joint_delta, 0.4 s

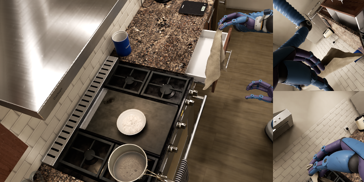R joints 85 30 -49 107 -9 -115 137, 817 -240 1459, 99 -8 -10, -8 -100 0, 0, tips 14 38 144, 23 52 142, 6 54 143, -11 46 138. L joints 81 46 -76 107 -30 18 26, 782 -5 1186, 78 -63 0, 63 78 0, 43, tips 14 -12 144, 23 -70 142, 6 -71 142, -11 -72 137. Torso joints 368. Camera 1418 565 2310, -9 -61 -79, -92 36 -17

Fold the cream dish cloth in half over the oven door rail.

R500499500500500500500500t503524496i498487494m500491496r500501500 L571447321545400220444500t500500500i500500500m500501500r500501500
